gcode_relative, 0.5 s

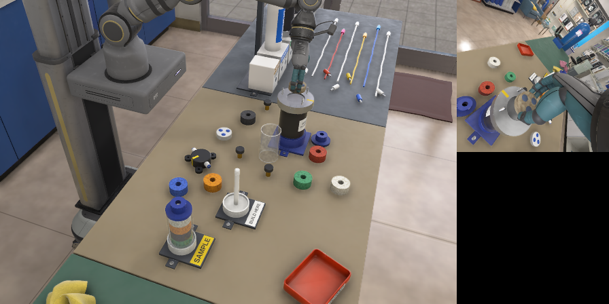R 606 1 204, 0 0 -100, 10 -100 0, 40, tips 13 12 104, 18 65 105, 3 64 105. Base. Camera 777 -1001 830, -26 70 -66, 93 36 1

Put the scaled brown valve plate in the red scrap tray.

G91 G1 X-0.9 Y-0.2 Z10.2 A0.0 B0.0 C0.0 S25.4
